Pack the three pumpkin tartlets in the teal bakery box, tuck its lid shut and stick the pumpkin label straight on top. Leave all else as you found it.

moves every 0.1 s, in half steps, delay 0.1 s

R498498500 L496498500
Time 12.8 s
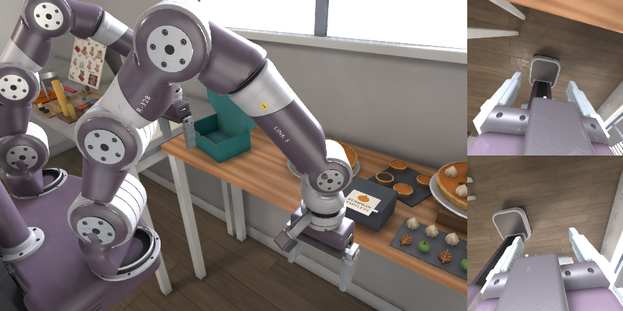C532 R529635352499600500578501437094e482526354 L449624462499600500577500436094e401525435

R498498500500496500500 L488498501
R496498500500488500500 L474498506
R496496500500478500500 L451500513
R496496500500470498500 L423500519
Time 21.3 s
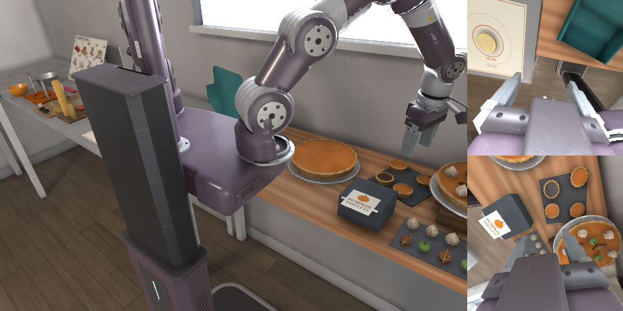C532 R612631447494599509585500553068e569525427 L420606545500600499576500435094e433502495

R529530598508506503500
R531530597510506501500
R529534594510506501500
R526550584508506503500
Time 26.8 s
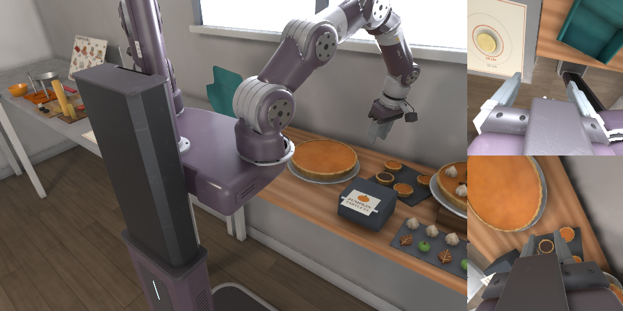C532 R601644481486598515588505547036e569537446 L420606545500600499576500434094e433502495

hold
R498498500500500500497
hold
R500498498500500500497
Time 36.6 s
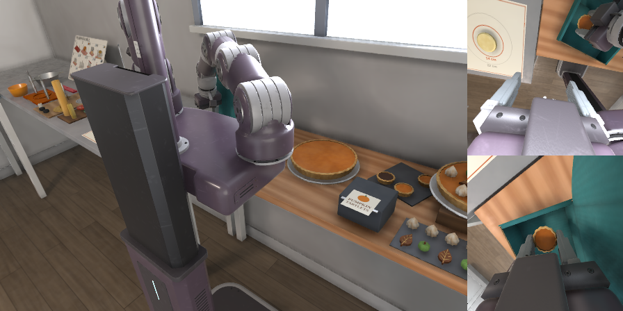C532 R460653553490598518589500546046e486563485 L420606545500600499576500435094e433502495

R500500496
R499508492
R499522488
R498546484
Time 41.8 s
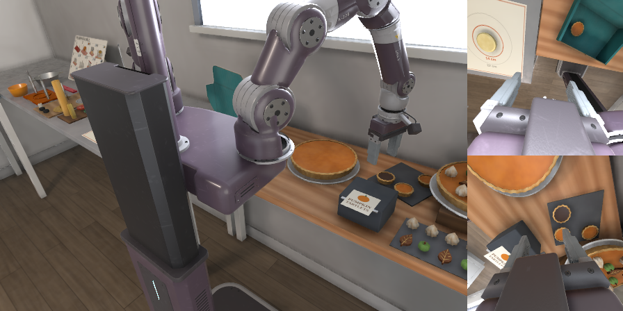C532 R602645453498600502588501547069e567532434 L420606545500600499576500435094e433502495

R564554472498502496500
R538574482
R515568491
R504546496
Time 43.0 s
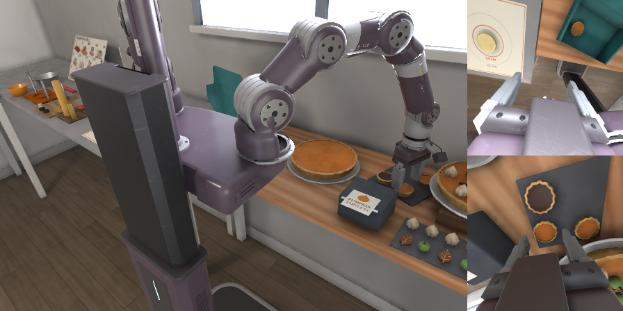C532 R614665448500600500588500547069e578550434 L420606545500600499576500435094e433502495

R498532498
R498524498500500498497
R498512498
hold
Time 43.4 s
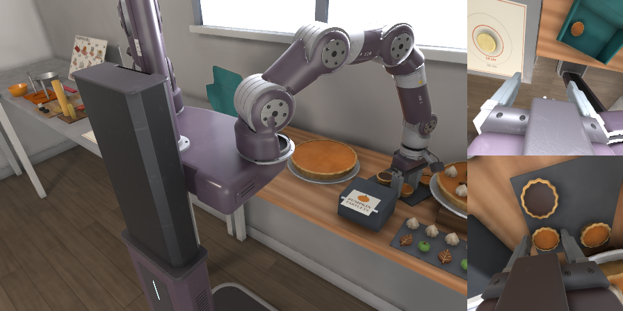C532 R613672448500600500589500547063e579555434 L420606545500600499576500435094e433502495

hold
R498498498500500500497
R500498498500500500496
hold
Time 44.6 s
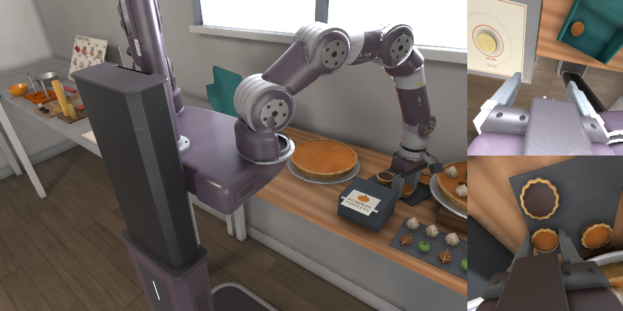C532 R613672448500600500589500547051e579555434 L420606545500600499576500435094e433502495

R498498498
hold
R500498500500500500497
R500498498500500500496
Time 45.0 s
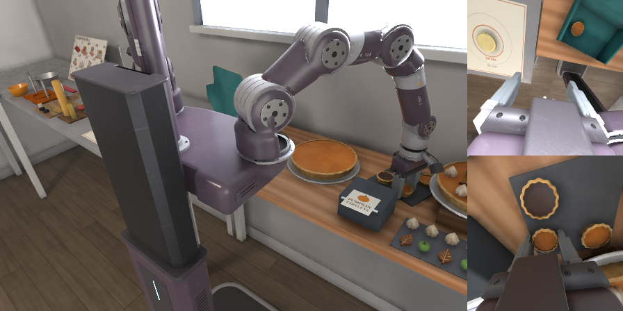C532 R613672448500600500588500547049e579555434 L420606545500600499576500435094e433502495

R498496498
R498482498
R498462500
R498434500
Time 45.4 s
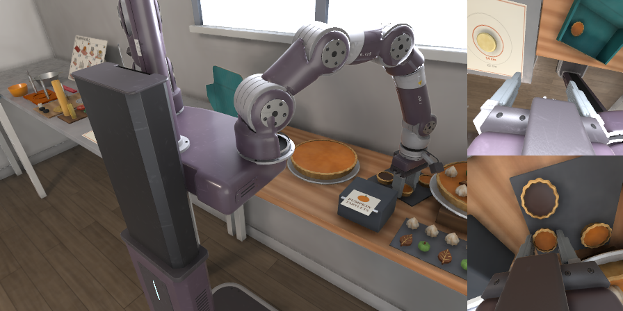C532 R613668448500600500588500547046e578552434 L420606545499600499576500435094e433502495

R496410500
R486402503
R471408509
R442436522
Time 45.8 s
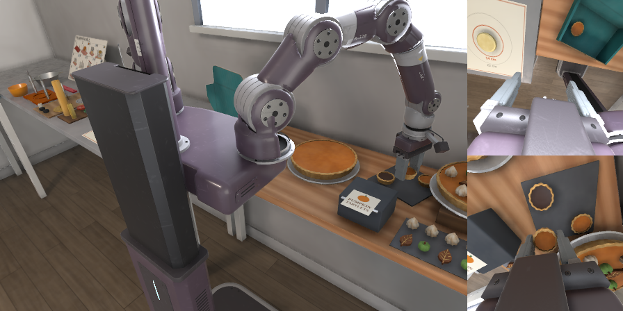C532 R612651448501600500589499547046e571536432 L420606545499600499576500435094e433502495

R417464534
R403486539
R397496540
R397500540
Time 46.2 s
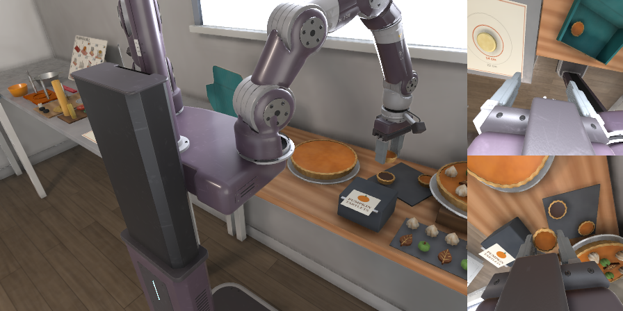C532 R594644455501600500589499546046e560527438 L420606545499600499576500435094e433502495

R397500540
R397500540
R397500540
R397500540
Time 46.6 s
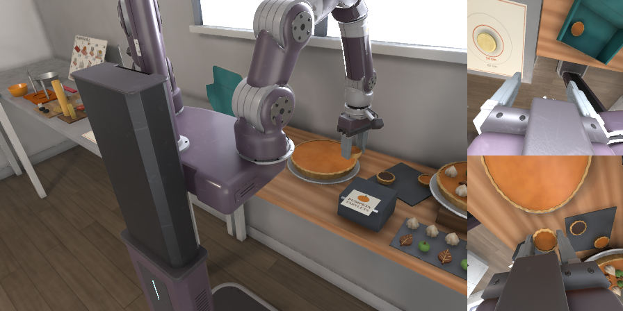C532 R572644464501600499589499546046e548523445 L420606545499600499576500435094e433502495

R397498540
R395500540
R397500540
R397500538502500504500
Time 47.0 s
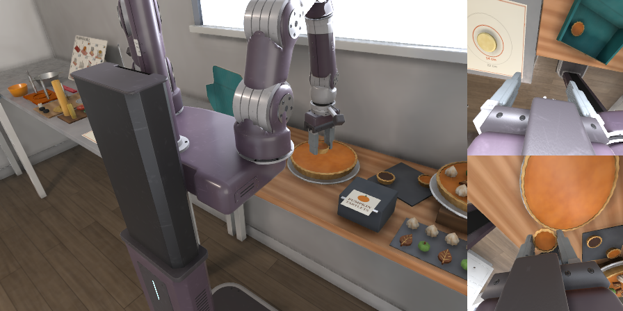C532 R550644473501600499589499546046e535521452 L420606545499600499576500435094e433502495

R397500538
R397500540
R397498540
R400498542
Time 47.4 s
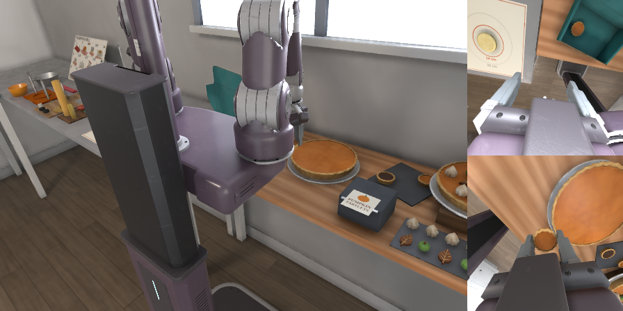C532 R528644481501600500589499546046e521521458 L420606545499600499576500435094e433502495

R402500546
R405500553
R409498559
R414500565
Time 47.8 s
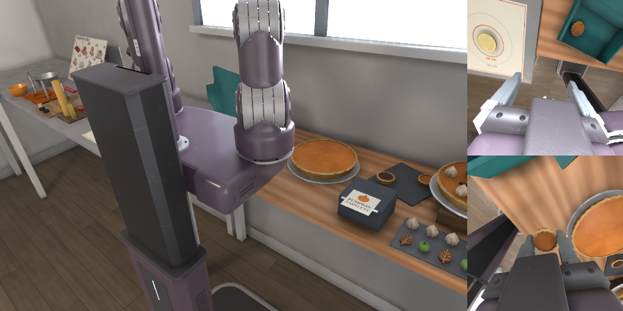C532 R508644492501600499589499546046e507524463 L420606545500600499576500435094e433502495

R418500572
R425498577
R432498583
R434498585
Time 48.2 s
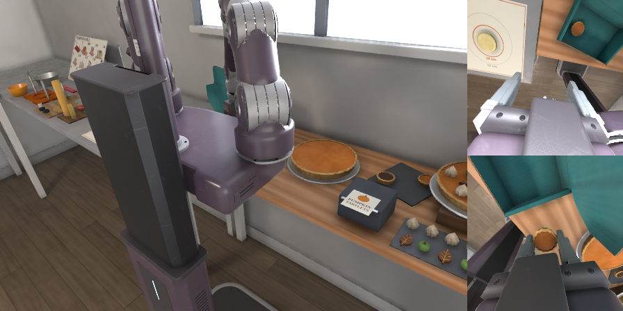C532 R490644508501600499589500546046e498531469 L420606545500600499576500435094e433502495

R436498586
R436500586
R440502584
R447518571
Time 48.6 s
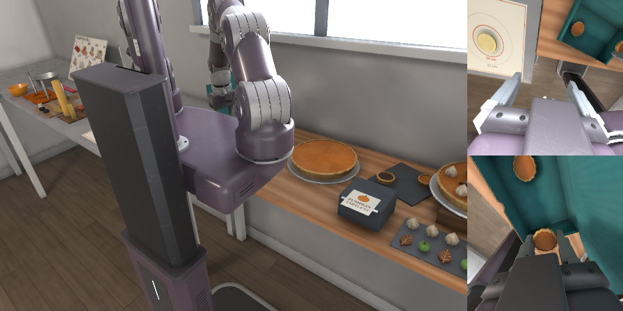C532 R476644527501600499589500547046e491543477 L420606545500600499576500435094e433502495

R459534554
R477540530
R491536511
R498520500
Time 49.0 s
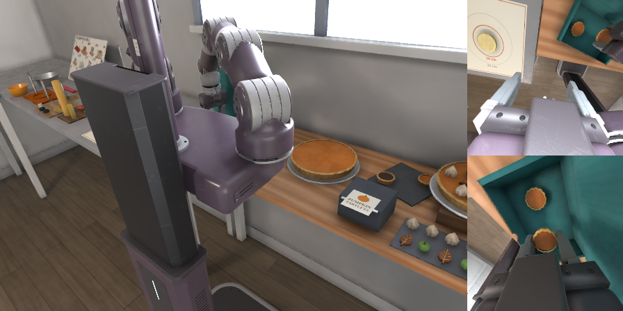C532 R469652537500600499588500547046e488556482 L420606545500600499576500435094e433502495

R500506498
hold
hold
R500510498
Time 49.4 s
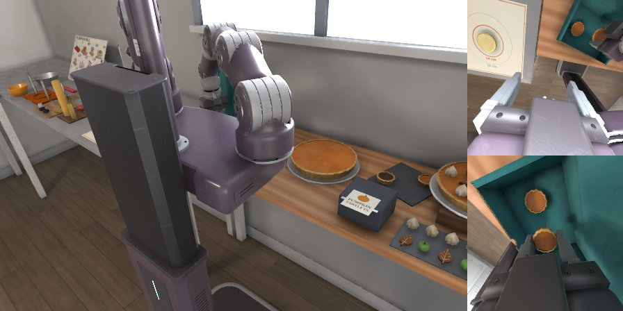C532 R469653537500600500588500547046e488557482 L420606545500600499576500435094e433502495

R500526498
R500548498
R498564498
R498564498
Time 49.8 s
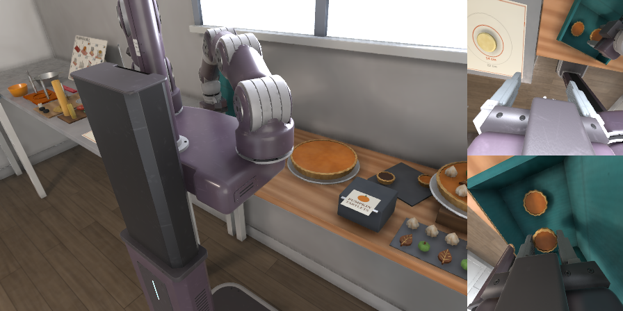C532 R469661537500600500588500547046e487565484 L420606545500600499576500435094e433502495

R500552498
R502536496
R502524496502500500520
R500510498
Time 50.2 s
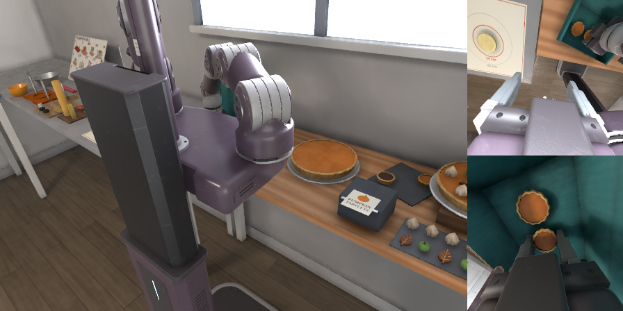C532 R469672537500600500588500547046e487573484 L420606545500600499576500435094e433502495

R500502498
hold
hold
hold
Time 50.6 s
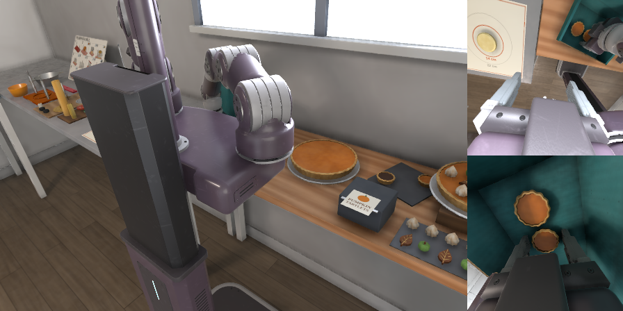C532 R468673537500600500588500547066e487573484 L420606545500600499576500435094e433502495

R500482496
R500462496
R502432498
R502410496
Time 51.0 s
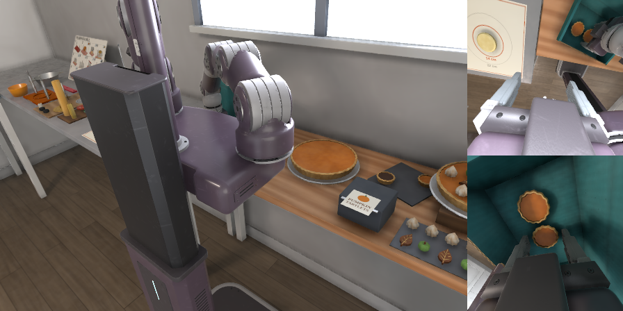C532 R469665537500600500588500547066e487566484 L420606545500600499576500435094e433502495

R505400491
R512404481500498500500
R530430457
R548460433498496500500
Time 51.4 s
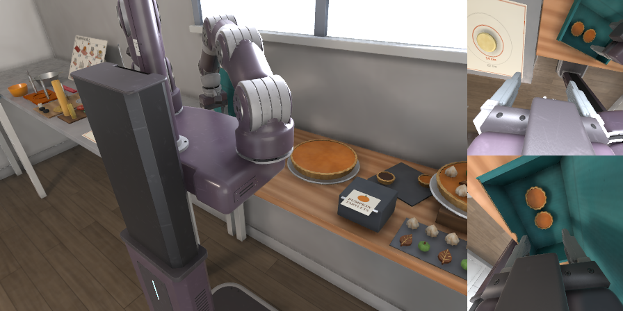C532 R472646533500600501588500547066e489547479 L420606545500600499576500435094e433502495

R558482418
R562494412498496500500
R564498412498496498500
R564500412498496498500
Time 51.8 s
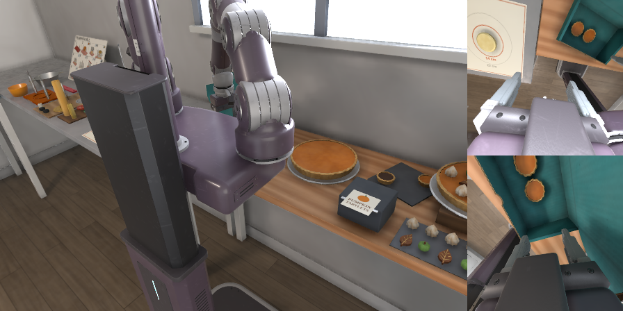C532 R485644515500600501587500550066e496533471 L420606545500600499576500435094e433502495

R566500413498496500500
R572500417498496500500
R581500424500496498500
R586500432500496498500
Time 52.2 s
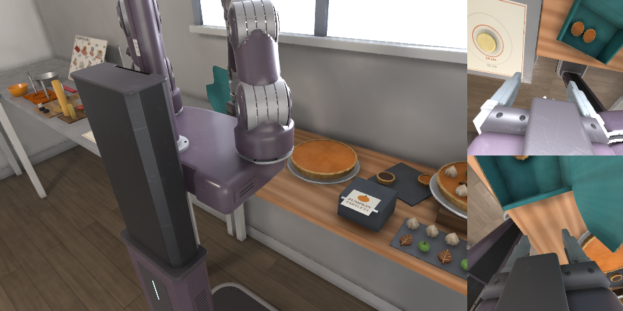C532 R501644498500600501585500553066e505526464 L420606545500600499576500435094e433502495

R591498439498496498500
R598498448498496498500
R602500458
R605500464500496498500
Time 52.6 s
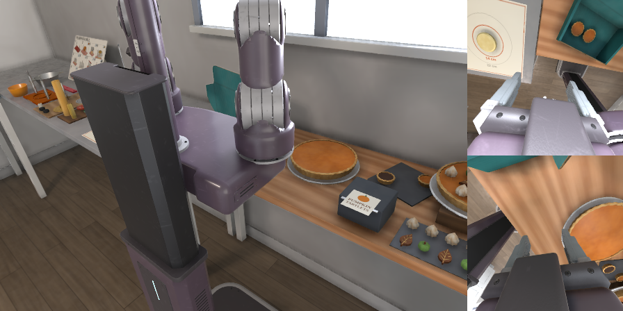C532 R521644488499600500584500555066e518523459 L420606545500600499576500435094e433502495

R605500466
R605500468500496498500
R606500470
R608498470498498498500
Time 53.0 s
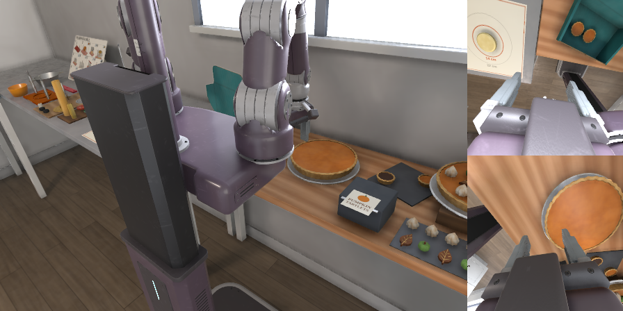C532 R544644482499600501582501557066e533523455 L420606545500600499576500435094e433502495

R608498470498496496500
R608500470
R607500468500498498500
R605498468500496498500
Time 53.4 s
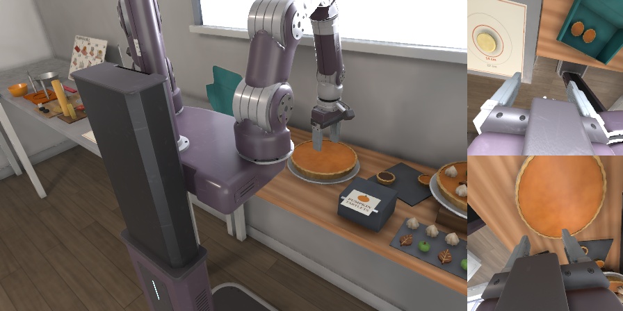C532 R566644476499600500581501559066e546525450 L420606545500600499576500435094e433502495

R606498470
R606498470500498498500
R608498470500496498500
R605498468
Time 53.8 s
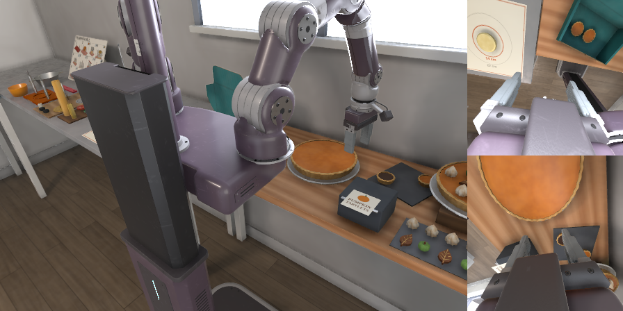C532 R589644470499600501579501561066e558530445 L420606545500600499576500435094e433502495

R605500468498496496500
R606500470
R606498470500498498500
R604500470500498498500
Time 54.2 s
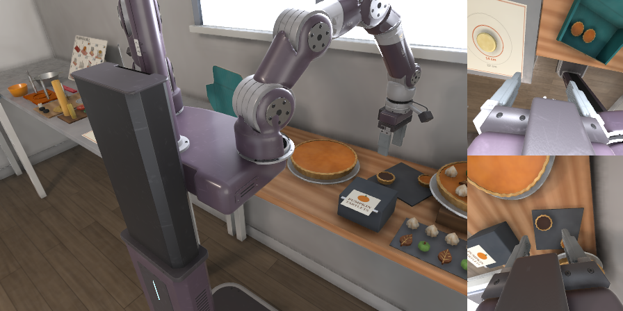C532 R615644464499600500578501563066e569537440 L420606545500600499576500434094e433502495

R600512470500496498500
R592528473
R566556480
R539576488
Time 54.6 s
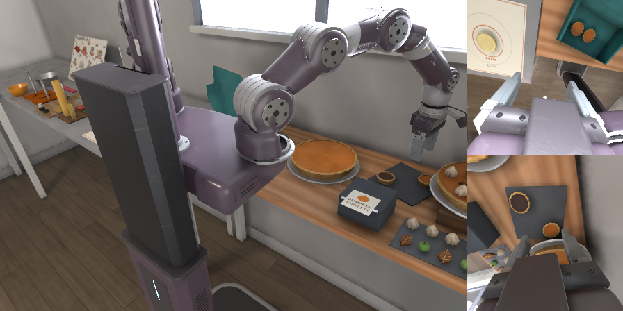C532 R630651460499600500577501564066e580552437 L420606545500600499576500435094e433502495

R518566494
R504546498
R500522500
R498506498500498498500
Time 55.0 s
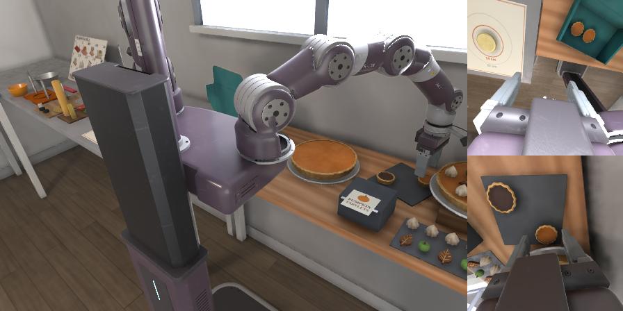C532 R633662459499600500577501564066e582562438 L420606545500600499576500435094e433502495

hold
hold
R502508496
R503518494
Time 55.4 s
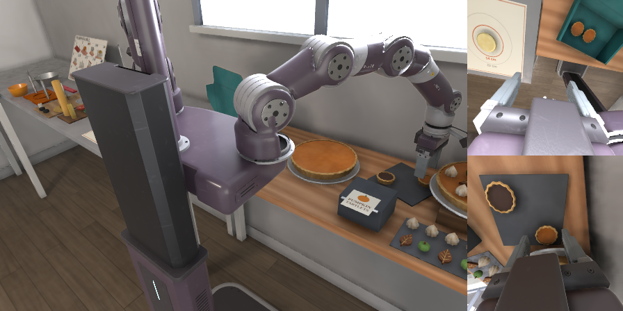C532 R633663459500600500576500565066e582563438 L420606545500600499576500435094e433502495

R505530491
R505538489502500500497
R503536492
R501524494500500498500
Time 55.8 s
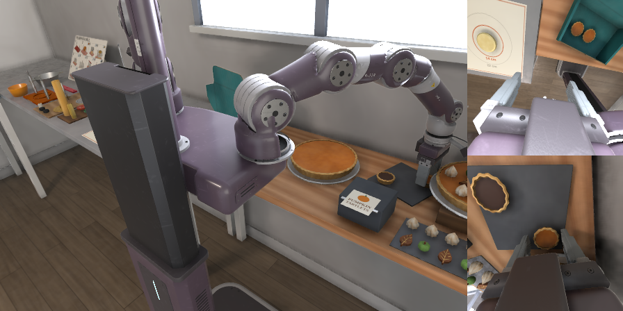C532 R634670457499600500576500565063e584570437 L420606545500600499576500435094e433502495

R500512498
hold
hold
R498498498500500500497
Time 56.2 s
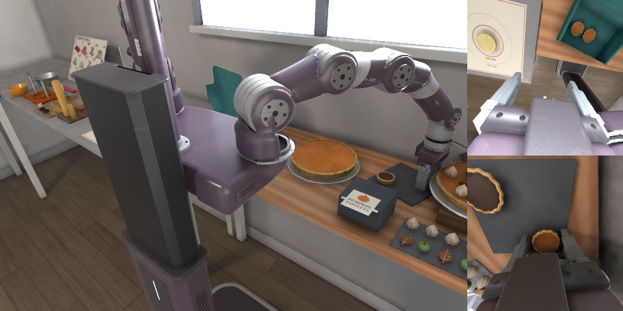C532 R634672457500600500576500565063e584571437 L420606545500600499576500435094e433502495

hold
R498498498500500500497
hold
R498496500500500500497
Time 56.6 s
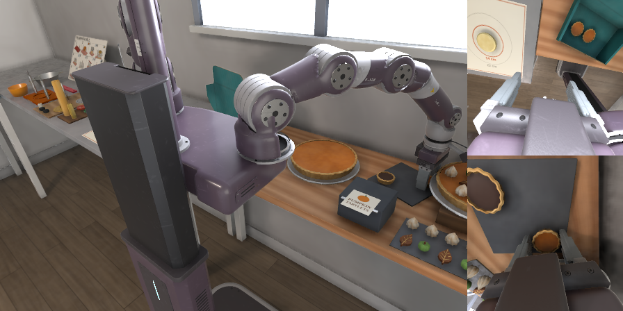C532 R634672457500600500576500565057e584571437 L420606545500600499576500435094e433502495

hold
R500498498500500500497
hold
hold
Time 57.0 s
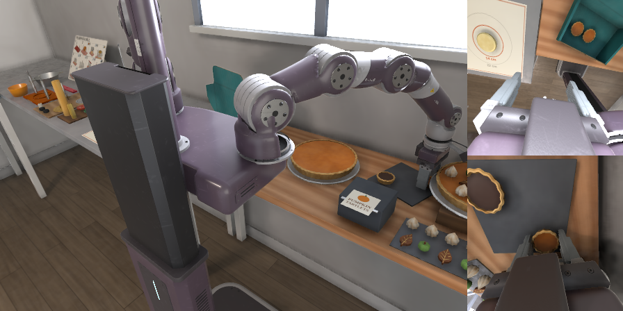C532 R634672457500600500576500565052e584571437 L420606545500600499576500435094e433502495

hold
R495488507
R489476513500500500497
R482456522500500500496
R476440524
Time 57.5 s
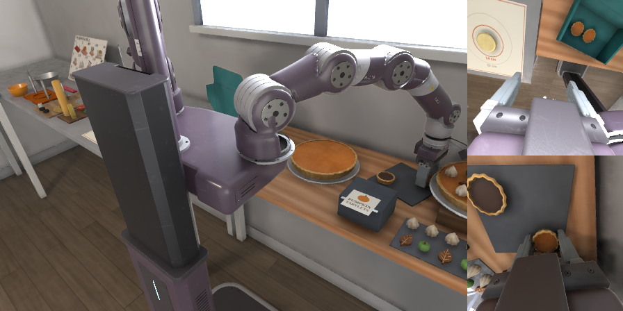C532 R633669459500600500576500565050e582566438 L420606545499600499576500435094e433502495

R478418524
R474404521
R456412520500502500500
R432430525
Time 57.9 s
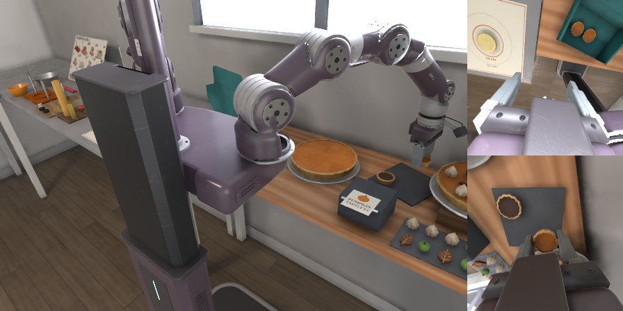C532 R628651464501600500576500565048e576549440 L420606545499600499576500435094e433502495

R412458524500502502500
R398484524500504502497
R392496524500504502496
R392498522500504502509
